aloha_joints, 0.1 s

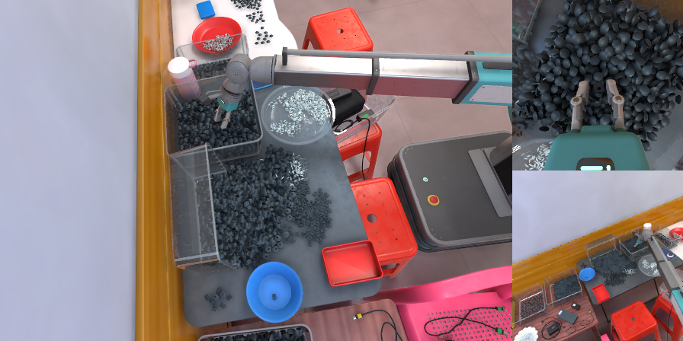R joints 15 201 234 25 -67 128, 1027 -178 62, 47 28 -84, 53 -85 1, 25. Torso joints 425. Camera 893 387 865, 4 -42 -91, -99 11 -10
[0.257, 0.201, 0.234, 0.438, -1.176, 2.234, 0.36, 0.425]

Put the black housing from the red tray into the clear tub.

[0.273, 0.195, 0.228, 0.551, -1.122, 2.172, 0.36, 0.425]
